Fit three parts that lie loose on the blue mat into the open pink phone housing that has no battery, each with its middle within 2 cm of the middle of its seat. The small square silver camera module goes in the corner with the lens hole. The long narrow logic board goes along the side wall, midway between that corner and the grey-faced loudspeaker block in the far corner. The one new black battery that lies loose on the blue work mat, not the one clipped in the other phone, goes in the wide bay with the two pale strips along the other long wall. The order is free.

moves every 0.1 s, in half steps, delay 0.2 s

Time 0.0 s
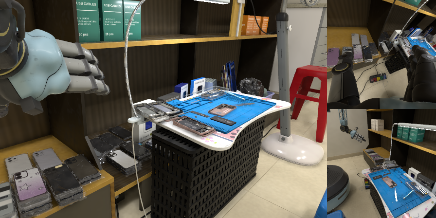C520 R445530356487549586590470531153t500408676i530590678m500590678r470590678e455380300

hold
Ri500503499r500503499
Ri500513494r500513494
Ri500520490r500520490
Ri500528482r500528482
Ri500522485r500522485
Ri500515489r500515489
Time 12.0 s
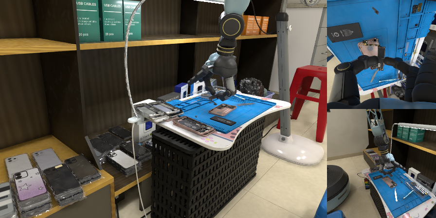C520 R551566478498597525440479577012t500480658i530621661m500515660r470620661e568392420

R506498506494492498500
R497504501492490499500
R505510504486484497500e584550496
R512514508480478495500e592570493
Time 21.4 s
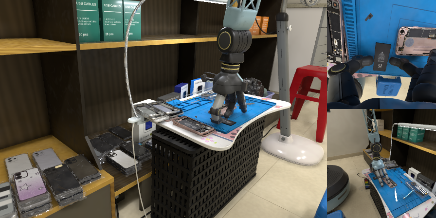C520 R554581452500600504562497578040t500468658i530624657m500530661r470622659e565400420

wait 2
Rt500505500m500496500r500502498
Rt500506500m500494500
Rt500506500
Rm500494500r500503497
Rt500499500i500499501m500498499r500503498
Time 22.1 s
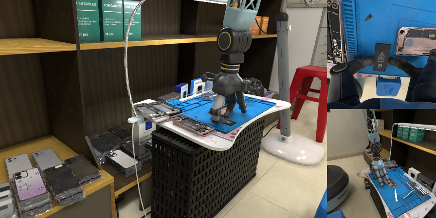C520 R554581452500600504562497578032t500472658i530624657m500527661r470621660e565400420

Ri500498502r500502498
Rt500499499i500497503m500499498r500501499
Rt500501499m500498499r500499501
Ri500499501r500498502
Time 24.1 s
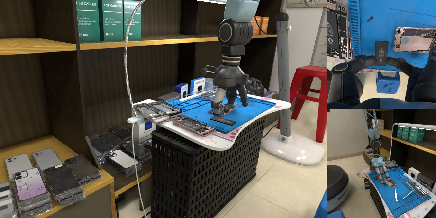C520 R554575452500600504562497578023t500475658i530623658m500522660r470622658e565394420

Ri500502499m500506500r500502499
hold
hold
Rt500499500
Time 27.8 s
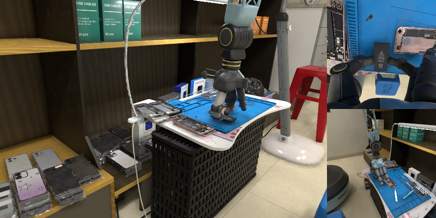C520 R555576452499600504561497579031t500471658i530619662m500525660r470618663e565395420

hold
hold
hold
R502476507502496501500
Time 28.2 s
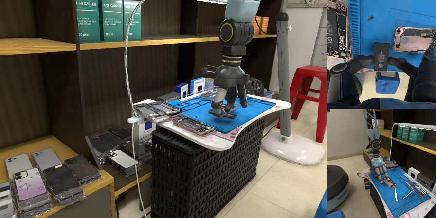C520 R555574452499600504561497579031t500471658i530618663m500525660r470618663e565394420

R506454513506490500500
R508450518519478500500
R508466518530468498500
R508478520536462496500e387484479
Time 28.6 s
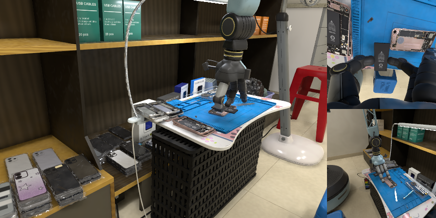C520 R556568454499599510555492583031t500471658i530618663m500525660r470618663e564387419

R508484520536458494500e369504474
R508488520531454490500e374520472
R511490523527452484500e389528471
R510492527518452481500e415528476
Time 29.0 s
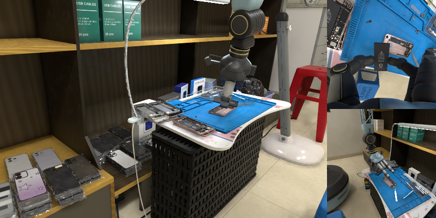C520 R557564459495595532528471591031t500471658i530618663m500525660r470618663e542386414

R509496529510450478500
R509498529506450477500
R508502526504450478500
R508502526501450479500
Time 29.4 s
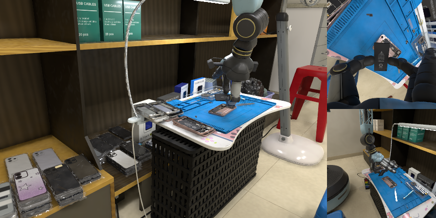C520 R559563464496592538490461592031t500471658i530618663m500525660r470618663e529391410

R510506525497452480500
R507506522492460482500e522506510
R504504518488468487500e549488518
R503504516486474491500e578480526
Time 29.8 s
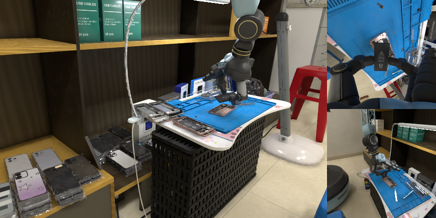C520 R560564470497594534453469582031t500471658i530618663m500525660r470618663e529394411

R502504513485478495500e588482527
R501504509486482497500
R503502510490486499500
R502500511492488499500
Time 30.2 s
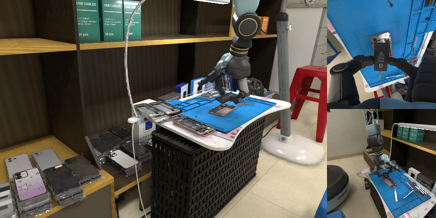C520 R561565472496597524439479577031t500471658i530618663m500525660r470618663e544390416

R501502509492490499500e506508502
R501504504490488499500e478514496
R504506506490488499500e466522494
R506506508488486498500
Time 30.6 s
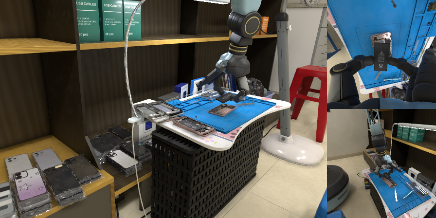C520 R561566474496598519434483573031t500471658i530618663m500525660r470618663e548392417

R503516514479480499500
R504524518471474498500
R507534517477478498500
R506538513488488498500
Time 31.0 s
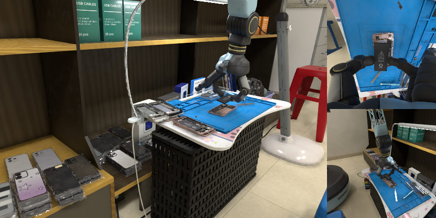C520 R562568476495600505425493565031t500471658i530618663m500525660r470618663e537403415

R502528505
R499514502
hold
hold
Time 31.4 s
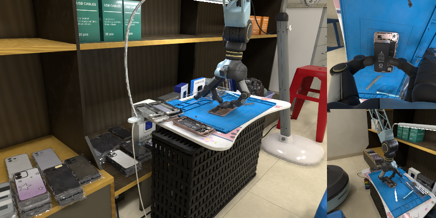C520 R562574478496600499421498561031t500471658i530618663m500525660r470618663e537413414

R500500500
hold
hold
R498508499
R498514499
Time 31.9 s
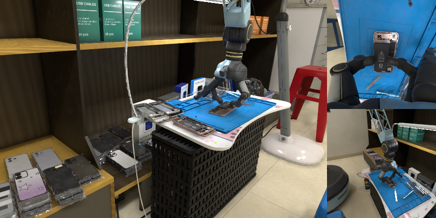C520 R563574478496600499421498562031t500471658i530618663m500525660r470618663e537413414

R498518499500498500500
R499514502
R500512500
R500510500
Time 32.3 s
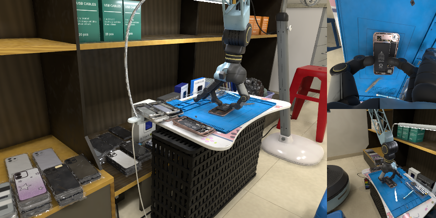C520 R562577478496600499421498561031t500471658i530618663m500525660r470618663e537416414

hold
R500502500
hold
hold
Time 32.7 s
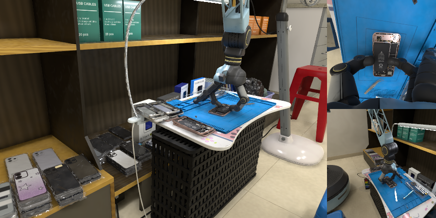C520 R562579478496600499421498561031t500471658i530618663m500525660r470618663e537417414

Ri500502498m500499500r500502498
Rt500501500i500501500m500499500r500501500
Rt500499500m500501500
Ri500501499
Rt500498500m500502500r500500501
Rt500496500i500503498m500505500r500503498
Rt500497500i500505496r500504496
